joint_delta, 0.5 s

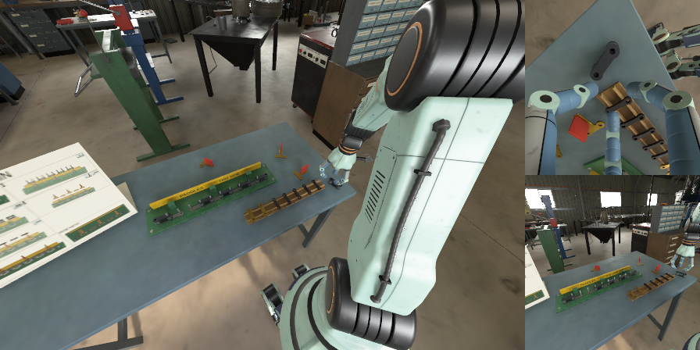R joints 43 17 118 11 39 -165, 292 -284 75, 0 1 -100, -40 92 1, 38, tips 0 -27 147, 24 13 146, -23 14 146. Torso joints 261. Base. Head -28 52. Camera 40 174 643, 54 -29 -79, -47 -88 0

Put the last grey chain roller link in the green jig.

R525538471494488521501t500500501i500500500m500500500
